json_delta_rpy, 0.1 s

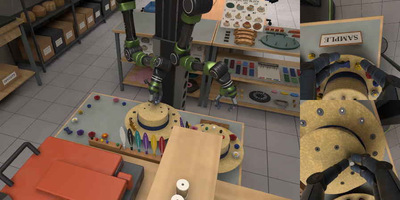R 322 118 153, -4 1 -100, -98 17 4, 2, tips 0 -10 145, 12 10 146, -12 8 146. L 191 489 170, 0 0 -100, -3 100 0, 40, tips 0 29 146, 12 -28 146, -12 -28 146. Base. Camera 1324 677 1086, -67 -40 -62, -51 86 -1

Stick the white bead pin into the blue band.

{"right": {"grip": 0.00}}
